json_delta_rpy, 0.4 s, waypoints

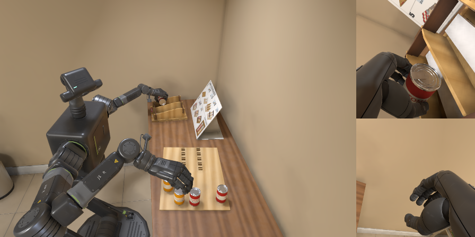R 477 -324 1198, 41 -8 -91, 89 -16 42, 24, tips 16 27 124, 21 67 125, 4 66 125, -13 67 121, -28 69 109. L 282 814 880, 11 46 -88, -94 -24 -25, 47, tips 15 -16 124, 21 -78 126, 5 -79 125, -13 -76 121, -27 -74 109. Base. Camera 480 -873 1843, -3 83 -56, 100 4 1

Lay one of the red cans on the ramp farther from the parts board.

{"right": {"position": {"x": -0.3, "y": -0.3, "z": 0.0}, "thumb": {"thumb_x": 0.0, "thumb_y": 0.1, "thumb_z": 0.0}, "middle": {"middle_x": 0.1, "middle_y": -0.1, "middle_z": -0.2}, "ring": {"ring_x": 0.0, "ring_y": 0.1, "ring_z": 0.0}, "little": {"little_x": 0.1, "little_y": -0.5, "little_z": 0.0}}, "left": {"position": {"x": 0.6, "y": -3.9, "z": -25.0}, "rotation": {"roll": 6.9, "pitch": 1.2, "yaw": 0.1}, "grip": 0.33, "thumb": {"thumb_x": -0.7, "thumb_y": -30.0, "thumb_z": -8.0}, "index": {"index_x": -0.5, "index_y": 15.1, "index_z": -2.4}, "middle": {"middle_x": -0.2, "middle_y": 11.8, "middle_z": -2.9}, "ring": {"ring_x": 0.2, "ring_y": 3.9, "ring_z": -0.8}, "little": {"little_x": 0.1, "little_y": 0.1, "little_z": 0.0}}, "base": {"forward": -0.2, "left": -0.1, "turn_left": 0.0}}
